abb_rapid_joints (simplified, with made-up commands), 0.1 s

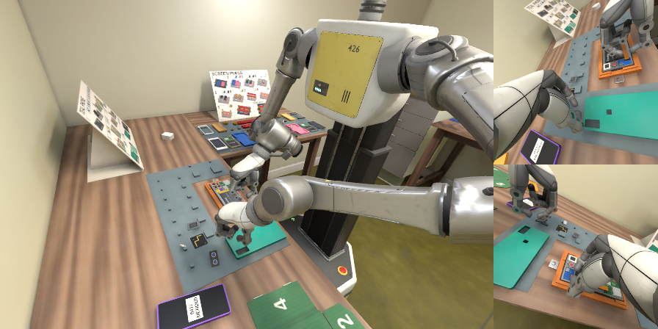R joints 13 13 -64 120 -18 -94 76, 438 19 36, 5 18 -98, 99 -13 3, 3, tips 17 37 122, 18 65 124, 7 47 80, -11 43 71. L joints 56 63 -88 119 47 -30 25, 547 162 54, 0 0 -100, -50 87 0, 1, tips 18 -38 122, 19 -64 124, 7 -47 80, -11 -44 71. Torso joints 735. Base. Camera 744 495 528, -45 -71 -54, -86 50 7
T_ROB_R: MoveAbsJ [12.9,13.1,-63.5,120.5,-18.5,-94.3,76.3], v10, fine, tool0;
T_ROB_R: g_MoveTo 3.2;
T_ROB_R: Set_thumb [17.4,36.6,122.2];
T_ROB_R: Set_index [18.5,64.8,123.8];
T_ROB_R: Set_middle [7.1,47.2,80.0];
T_ROB_R: Set_ring [-10.7,43.3,71.3];
T_ROB_L: MoveAbsJ [56.4,63.2,-88.2,118.7,47.1,-29.8,24.8], v10, fine, tool0;
T_ROB_L: g_MoveTo 1.3;
T_ROB_L: Set_thumb [17.6,-37.9,122.1];
T_ROB_L: Set_index [18.9,-63.8,123.5];
T_ROB_L: Set_middle [7.1,-47.0,79.8];
T_ROB_L: Set_ring [-10.8,-43.6,71.1];
Set_torso [734.9];
Set_base [0.0,0.0,0.0];

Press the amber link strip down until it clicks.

T_ROB_R: MoveAbsJ [12.3,14.9,-62.3,121.8,-17.1,-94.3,75.1], v80, fine, tool0;
T_ROB_R: g_MoveTo 0.4;
T_ROB_R: Set_thumb [18.4,41.6,122.2];
T_ROB_R: Set_index [19.5,59.8,123.8];
T_ROB_R: Set_middle [7.0,46.6,79.5];
T_ROB_R: Set_ring [-10.7,43.3,71.4];
T_ROB_L: MoveAbsJ [56.4,63.1,-88.2,118.7,47.1,-29.9,24.8], v10, fine, tool0;
T_ROB_L: Set_thumb [17.4,-37.7,122.8];
T_ROB_L: Set_index [18.1,-63.3,123.7];
T_ROB_L: Set_middle [7.1,-47.2,80.0];
T_ROB_L: Set_ring [-10.9,-43.5,71.2];
Set_base [-0.1,0.1,0.0];
